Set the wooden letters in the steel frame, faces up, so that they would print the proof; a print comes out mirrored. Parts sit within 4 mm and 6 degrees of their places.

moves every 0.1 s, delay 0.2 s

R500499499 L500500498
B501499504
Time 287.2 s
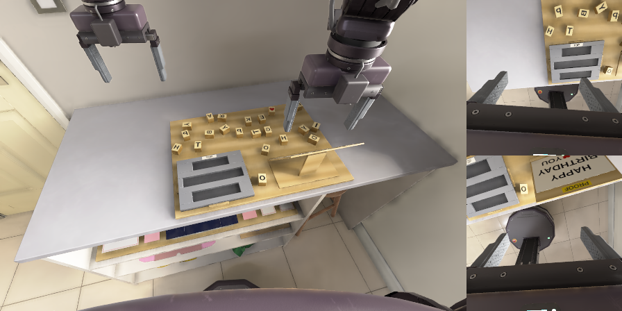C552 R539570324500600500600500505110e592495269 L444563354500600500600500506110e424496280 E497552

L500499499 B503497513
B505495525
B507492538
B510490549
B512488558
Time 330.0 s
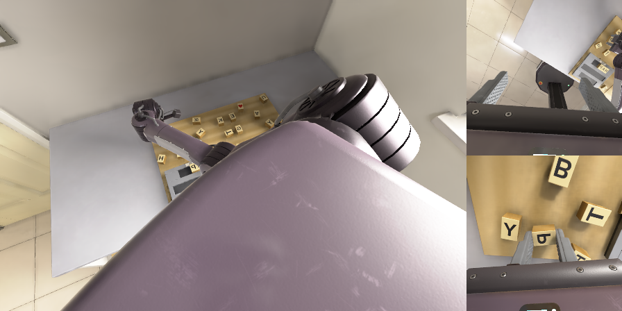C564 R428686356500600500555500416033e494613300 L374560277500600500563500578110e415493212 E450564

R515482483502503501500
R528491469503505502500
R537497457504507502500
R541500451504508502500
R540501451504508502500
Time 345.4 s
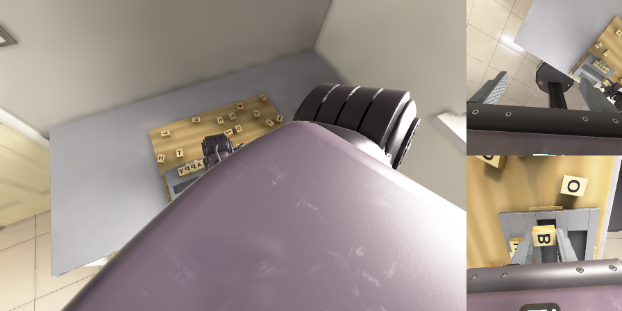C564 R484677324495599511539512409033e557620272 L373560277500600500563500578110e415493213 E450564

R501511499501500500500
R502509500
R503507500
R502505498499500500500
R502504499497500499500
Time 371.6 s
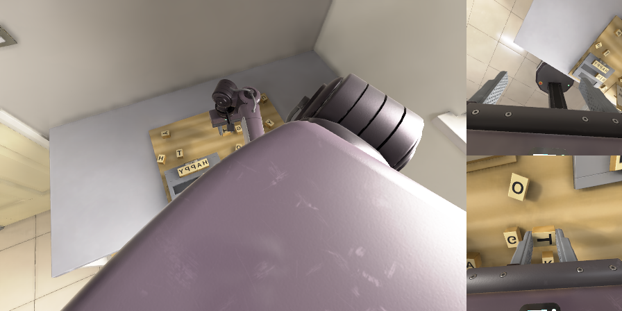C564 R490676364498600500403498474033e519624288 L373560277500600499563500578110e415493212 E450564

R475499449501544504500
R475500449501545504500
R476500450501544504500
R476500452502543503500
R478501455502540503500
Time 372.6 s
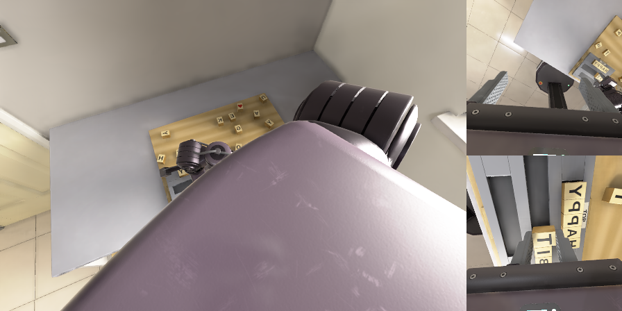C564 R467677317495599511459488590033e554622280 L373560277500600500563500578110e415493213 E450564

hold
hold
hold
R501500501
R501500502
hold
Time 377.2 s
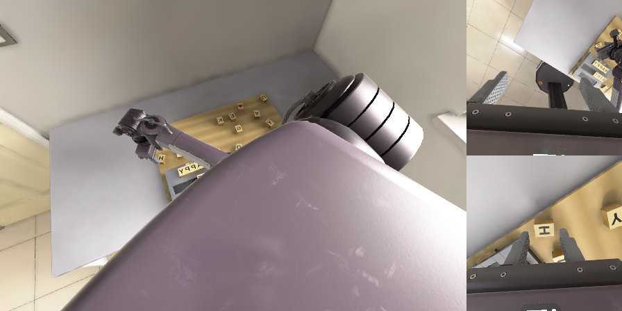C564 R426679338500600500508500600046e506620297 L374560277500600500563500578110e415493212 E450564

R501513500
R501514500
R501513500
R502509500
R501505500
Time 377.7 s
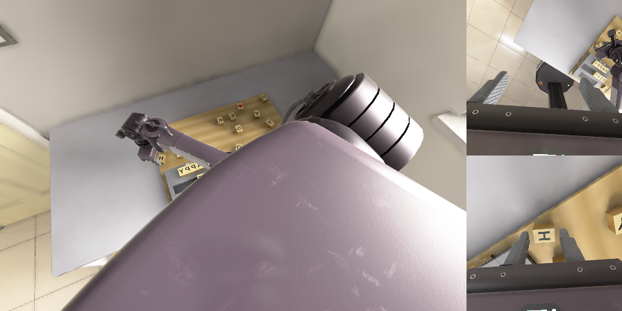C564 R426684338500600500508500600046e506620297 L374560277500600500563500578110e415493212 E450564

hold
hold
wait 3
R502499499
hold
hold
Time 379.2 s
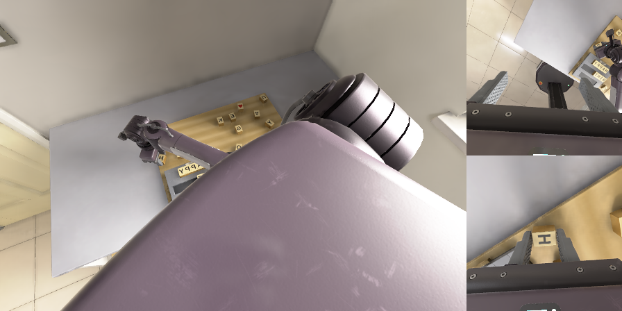C564 R426687338500600500508500600034e506619298 L374560277500600500563500578110e415493212 E450564

R501491500
R501477500
R505473497500499500500
R511479492501497500500
R522487485502492500500
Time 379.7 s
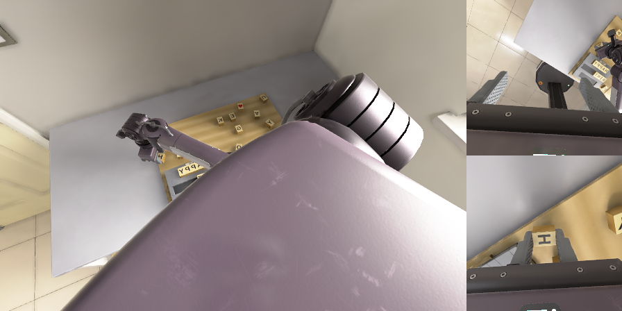C564 R426682338500600500508500600033e507620297 L374560277500600500563500578110e415493212 E450564

R534494478503487500500
R542499472504484500500
R544500470504483500500
R544500470504483500500
R543500471504483501500
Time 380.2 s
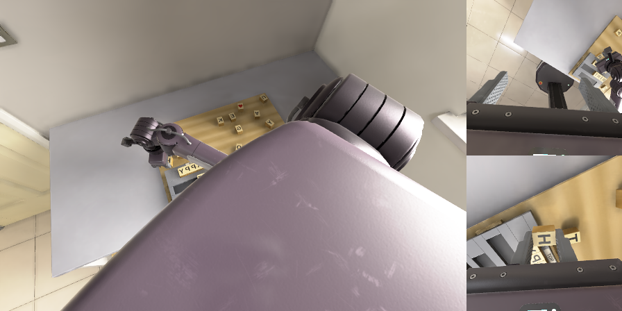C564 R440676329499600505489495599033e523625289 L374560277500600500563500578110e415493212 E450564

R537502475503486501500
R526505481502490500500
R515505489501494500500
R506502496
hold
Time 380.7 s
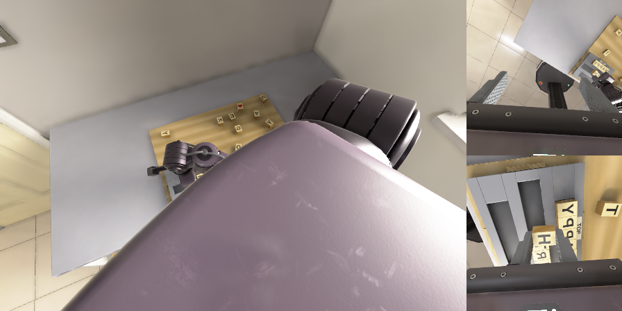C564 R460677315496599511463488592033e548623284 L373560277500600500563500578110e414493213 E450564

R500499499500500500500
hold
R501503500
R502509500
R502511500
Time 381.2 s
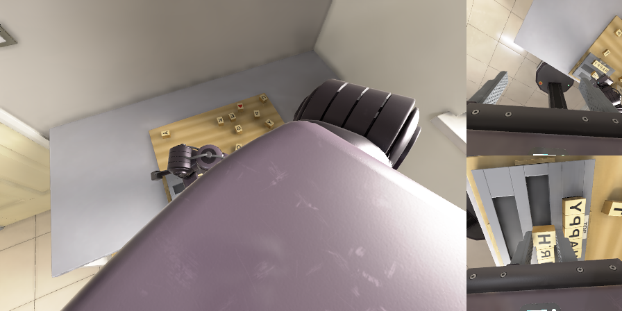C564 R462677314495599511461488591033e551623284 L373560277500600500563500578110e415493213 E450564

R502510500
R502508499
R502506498
R502504499498500499500
R501504500495500498500
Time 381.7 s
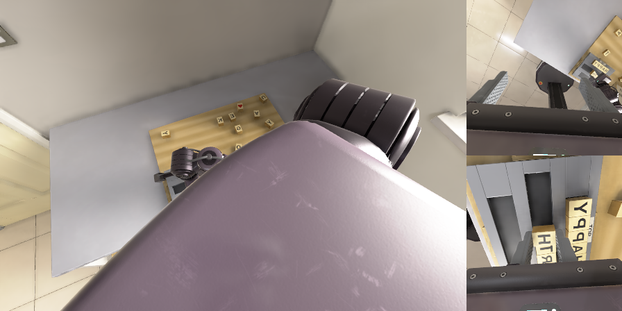C564 R462683314495599511461488591033e552622286 L373560277500600500563500578110e415493213 E450564

R500504500493500497500
R500504500493500497500
R501503500495500498500
hold
hold
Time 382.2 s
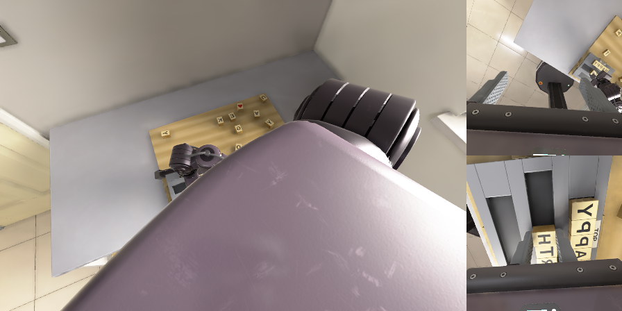C564 R462685315499600502460498592033e545624278 L373560277500600500563500578110e415493213 E450564

R501500500500500500513
hold
hold
hold
hold
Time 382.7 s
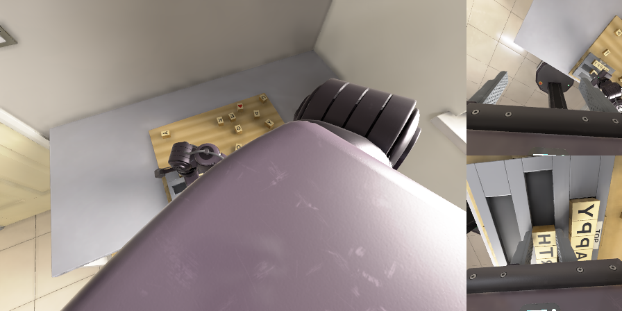C564 R462685315500600500460500592033e543624277 L373560277500600500563500578110e415493213 E450564

hold
R501497499
R501487499
R503478501
R509480509500498500500
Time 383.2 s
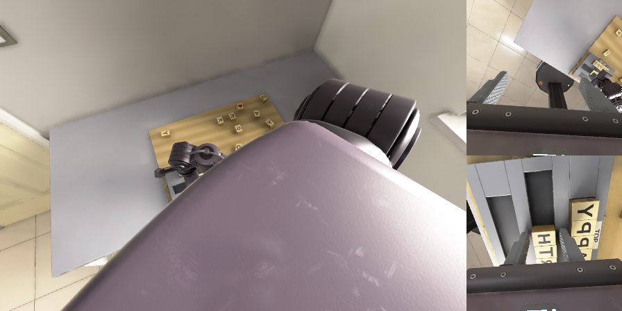C564 R462684315500600500460500592046e543624277 L373560277500600500563500578110e415493213 E450564

R517488519500495499500
R527495531501492499500
R536498540501490499500
R541499544501489499500
R542499545501488498500
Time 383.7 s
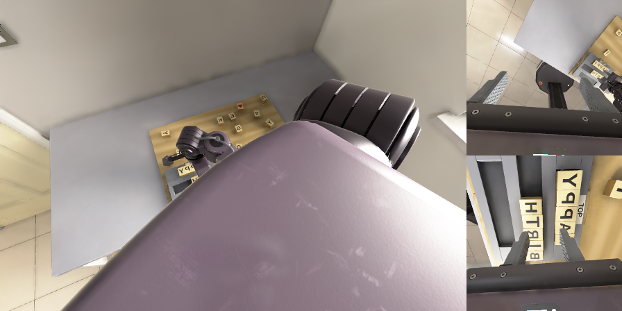C564 R471677326501600501452500588046e542624272 L373560277500600500563500578110e415493213 E450564

R544500545501488498500
R545499544502488498500
R546499542502487499500
R549499540501487499500
R552499534501487499500
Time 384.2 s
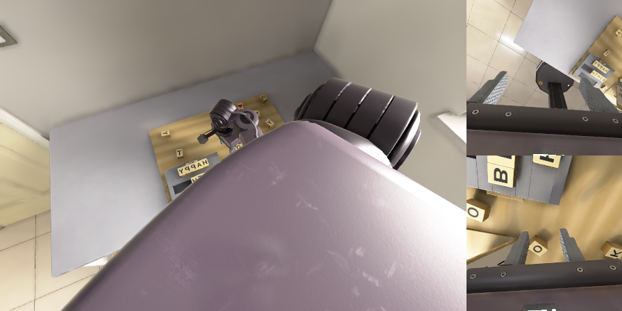C564 R495677350503600503433500574046e535624271 L373560277500600500563500578110e415493213 E450564

R555498530501487500500
R557498523500487501500
R558499517499487501500
R558500512498488500500
R555501508498489500500
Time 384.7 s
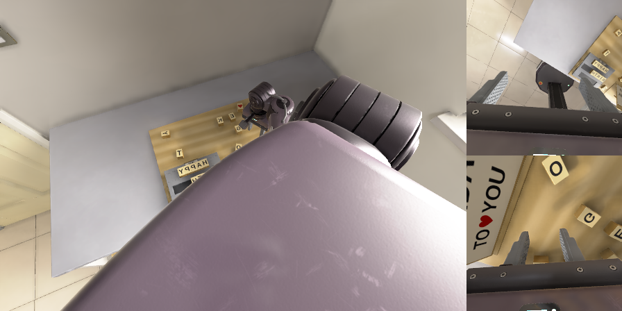C564 R524677367501600503417499555046e527625279 L373560277500600500563500578110e415493212 E450564

R541503506498492501500
R526504504499495501500
R513502501
hold
R500499498500500499500
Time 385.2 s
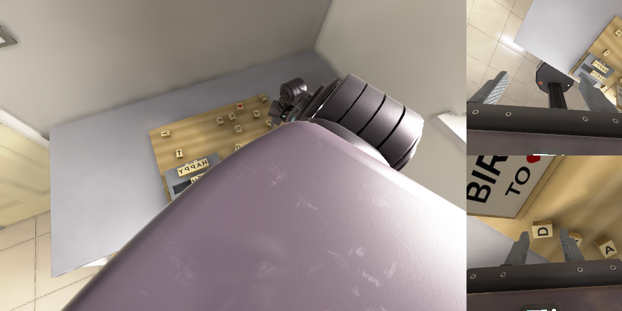C564 R546679372499600500409499542046e526625290 L373560277500600500563500578110e414493212 E450564

hold
hold
hold
hold
hold
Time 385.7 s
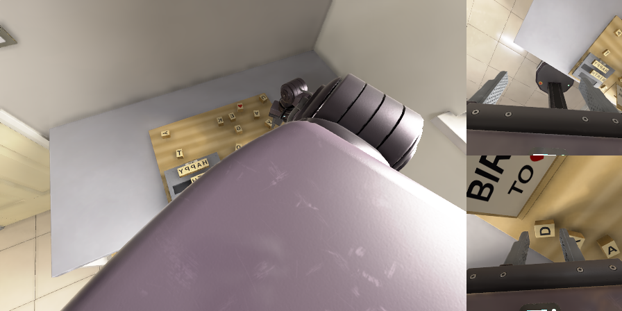C564 R546679371500600500409500542046e527625291 L373560277500600500563500578110e414493213 E450564

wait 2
R499505499
R499512499
R500514499
R501513499
R500509499
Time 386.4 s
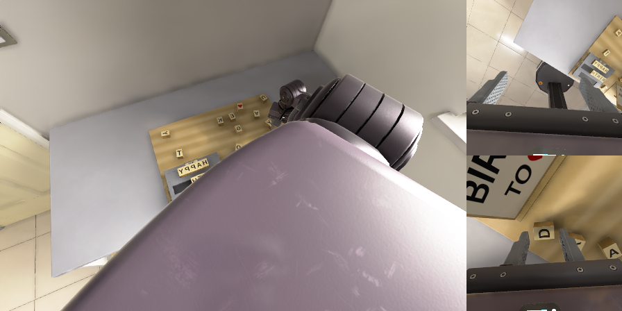C564 R546682372500600500409500541046e530625290 L373560277500600500563500578110e415493213 E450564

R500504499
R500501499
hold
hold
hold
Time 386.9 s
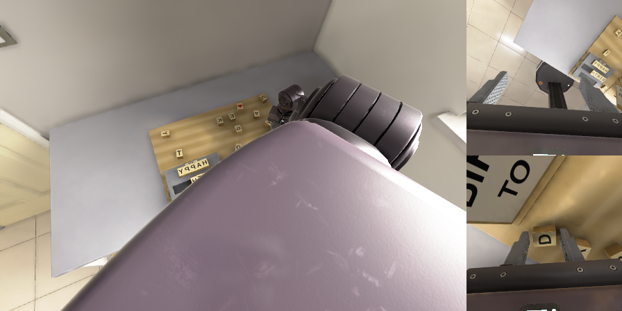C564 R546687372500600500409500542046e534625289 L373560277500600500563500578110e414493213 E450564

R500499499500500500474
hold
hold
hold
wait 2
R500491499
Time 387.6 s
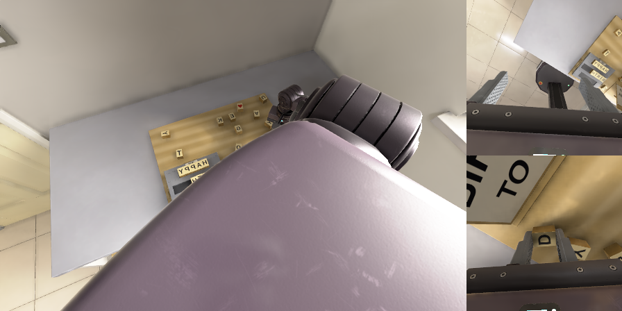C564 R546687372500600500409500542033e534625289 L373560277500600500563500578110e414493213 E450564

R500477499
R494473498501502500500
R483481497502505499500
R469489495503510499500
R454492491504514499500
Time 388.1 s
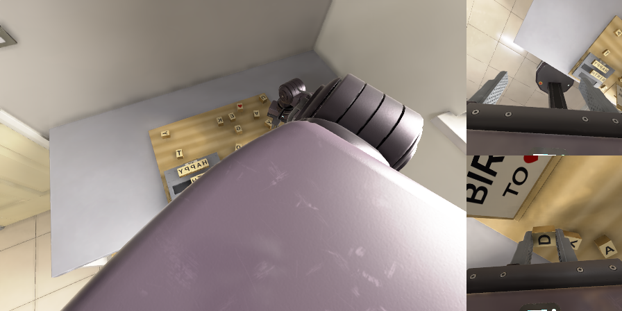C564 R544679372500600501410500544033e527625290 L373560277500600500563500578110e414493212 E450564

R444494485504515499500
R441497479504515499500
R442499473503514500500
R443500467502513502500
R446500463501511503500
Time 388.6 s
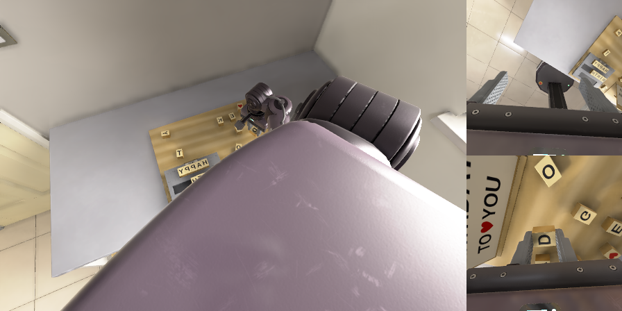C564 R516676364504600508424498565033e530625277 L373560277500600500563500578110e415493213 E450564

R448500459500510503500
R451499457500509504500
R453499454500508505500
R454499453500508505500
R455500452500509504500
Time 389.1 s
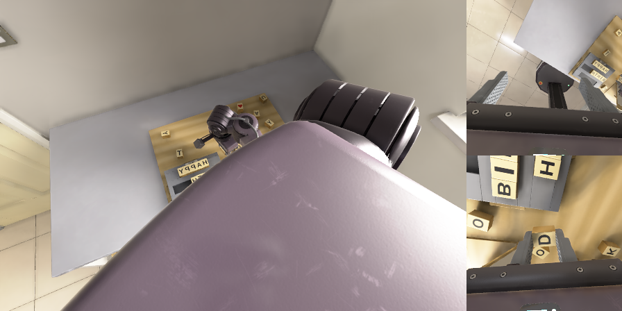C564 R487676342500600509439493579033e541623269 L373560277500600500563500578110e415493213 E450564

R455500455500509504500
R456501458501510503500
R461502465501509502500
R471505476501507502500
R482505486501505501500
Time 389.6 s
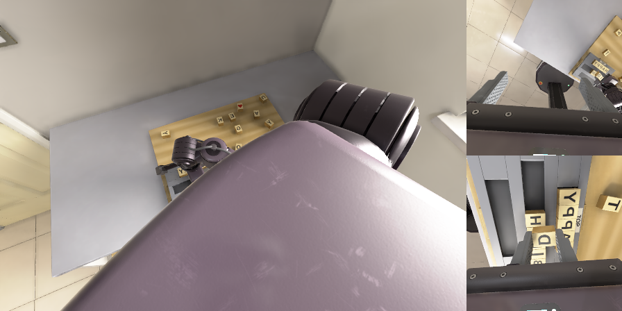C564 R462676317496599511455489588033e549623279 L373560277500600500563500578110e415493213 E450564

R493502495
hold
hold
hold
hold
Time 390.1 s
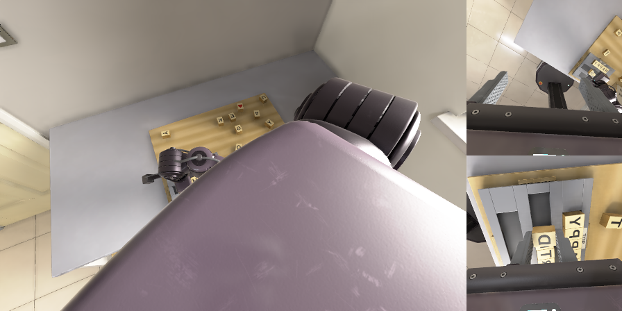C564 R456677312495599512460488591033e546624287 L373560277500600500563500578110e415493213 E450564

hold
hold
R501500500
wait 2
R501499500
R501500500
R501506500
R501511500
R502511500
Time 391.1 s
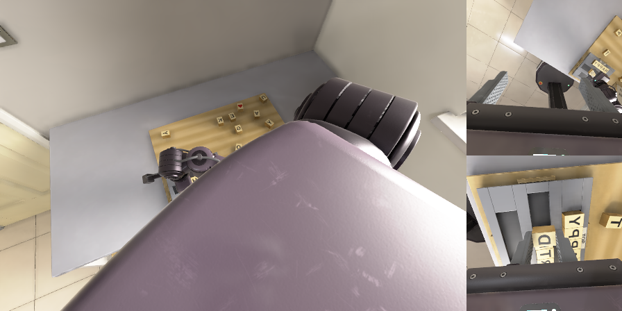C564 R456678312495599512460487591033e546624287 L373560277500600500563500578110e415493213 E450564

R502509499
R502507499
R502505499499500500500
R502503499497501499500
R501503500494501498500
